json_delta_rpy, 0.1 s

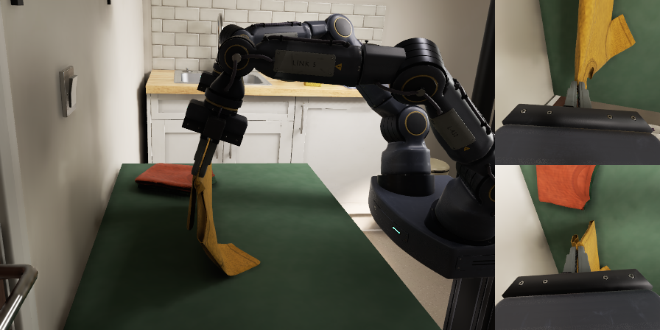R 639 -173 257, 29 -3 -96, -95 11 -29, 3. L 683 217 256, 29 -3 -96, -95 11 -29, 3. Base. Camera 726 1060 551, -15 -94 -32, -99 14 4

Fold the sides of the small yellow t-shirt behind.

{"right": {"position": {"x": 5.1, "y": -1.0, "z": 12.5}, "rotation": {"roll": -0.5, "pitch": -1.5, "yaw": 0.5}, "grip": 0.00}, "left": {"position": {"x": 2.8, "y": -0.8, "z": 12.6}, "rotation": {"roll": -0.1, "pitch": -1.2, "yaw": 0.3}, "grip": 0.00}}
